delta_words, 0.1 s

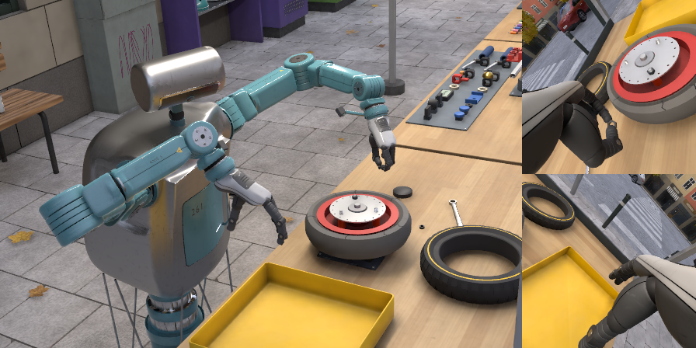R -68 754 1282, 0 100 0, 89 0 -45, 96, tips 15 -12 123, 21 106 124, 4 106 125. L 259 869 1756, 0 100 0, -35 0 94, 2, tips 18 -34 106, 19 -57 108, 7 -45 63. Base. Camera 1020, -3 44 90, 100 8 0

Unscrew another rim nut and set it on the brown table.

R right 0 tipaway 0t500500500i500500500 L right 14 down 26 away 18 cw 14 close 2t500495497i501504498m500500500 B500500500
